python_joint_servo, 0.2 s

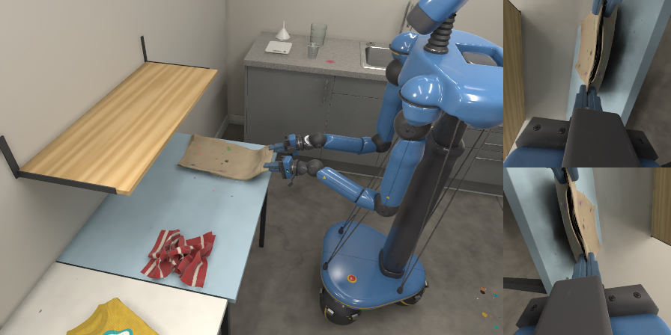R joints -19 -8 110 -18 -30 -69, 579 -75 849, 94 17 -28, 28 0 96, 5. L joints -22 -8 109 -23 -31 -63, 575 63 848, 95 -17 -28, -28 -1 -96, 6. Torso joints 582. Base. Camera 384 1316 1851, 16 -76 -62, -97 -22 2
right.servo_j([-0.340, -0.134, 1.918, -0.311, -0.519, -1.203])
right.gripper.move(0.005)
left.servo_j([-0.386, -0.133, 1.911, -0.410, -0.533, -1.098])
left.gripper.move(0.006)
torso.move(0.582)
base.move(0.000, 0.000, 0.000)

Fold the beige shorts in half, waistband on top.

right.servo_j([-0.322, -0.066, 1.985, -0.178, -0.744, -1.319])
right.gripper.move(0.000)
left.servo_j([-0.366, -0.066, 1.983, -0.254, -0.754, -1.240])
left.gripper.move(0.000)
